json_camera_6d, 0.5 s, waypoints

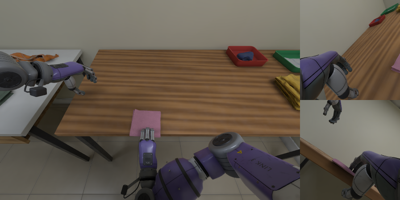R -21 170 526, 0 -21 98, 0 -98 -21, 50, tips 14 14 124, 21 80 125, 4 79 125, -13 80 121. L -247 -56 463, 11 45 89, -48 81 -35, 49, tips 15 -15 124, 21 -79 125, 4 -79 125, -13 -79 121. Base. Head 0 52. Camera 506, 0 -62 -78
{"right": {"position": [-0.021, 0.170, 0.526], "rotation": [-1.000, 0.003, -0.002, -0.002, -0.978, -0.210], "gripper": 0.050, "thumb": [0.014, 0.014, 0.124], "index": [0.021, 0.080, 0.125], "middle": [0.004, 0.079, 0.125], "ring": [-0.013, 0.080, 0.121]}, "left": {"position": [-0.247, -0.056, 0.463], "rotation": [0.872, 0.385, -0.302, -0.477, 0.806, -0.349], "gripper": 0.049, "thumb": [0.015, -0.015, 0.124], "index": [0.021, -0.079, 0.125], "middle": [0.004, -0.079, 0.125], "ring": [-0.013, -0.079, 0.121]}, "base": [0.000, 0.000, 0.000], "head": [0.000, 0.902]}

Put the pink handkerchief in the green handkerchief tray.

{"right": {"position": [-0.021, 0.170, 0.526], "rotation": [-1.000, 0.003, -0.003, -0.002, -0.972, -0.233], "gripper": 0.041, "thumb": [0.015, 0.021, 0.124], "index": [0.021, 0.076, 0.125], "middle": [0.004, 0.077, 0.125], "ring": [-0.013, 0.074, 0.121]}, "left": {"position": [-0.247, -0.056, 0.463], "rotation": [0.872, 0.385, -0.302, -0.477, 0.807, -0.349], "gripper": 0.049, "thumb": [0.015, -0.014, 0.124], "index": [0.021, -0.078, 0.125], "middle": [0.004, -0.079, 0.125], "ring": [-0.013, -0.079, 0.121]}, "base": [0.000, 0.000, 0.000], "head": [-0.002, 0.902]}
